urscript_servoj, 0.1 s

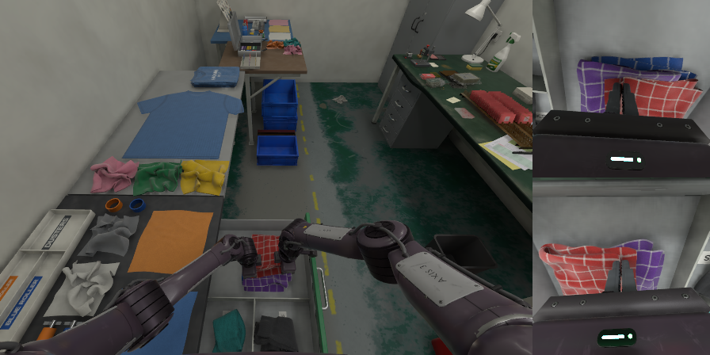R joints 52 4 -116 41 -39 -6 39, 454 -68 698, 5 6 -100, -100 -7 -6, 3. L joints 26 4 -52 39 -30 -44 -14, 444 59 684, 6 -4 -100, 100 8 5, 4. Torso joints 883. Base. Head 0 49. Camera 135 0 1591, 66 0 -75, 0 -100 0
servoj([0.9040, 0.0704, -2.0324, 0.7161, -0.6768, -0.1070, 0.6751]) # right
rq_move(249) # right
servoj([0.4474, 0.0747, -0.8996, 0.6875, -0.5314, -0.7694, -0.2361]) # left
rq_move(247) # left
set_torso([0.883])
set_base([0.000, 0.000, 0.0000])
set_head([0.0010, 0.8487])

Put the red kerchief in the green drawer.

servoj([0.9050, 0.0714, -2.0320, 0.7175, -0.6778, -0.1073, 0.6755]) # right
rq_move(245) # right
servoj([0.4452, 0.0780, -0.8987, 0.6929, -0.5335, -0.7712, -0.2345]) # left
rq_move(245) # left
set_base([0.000, 0.000, 0.0001])
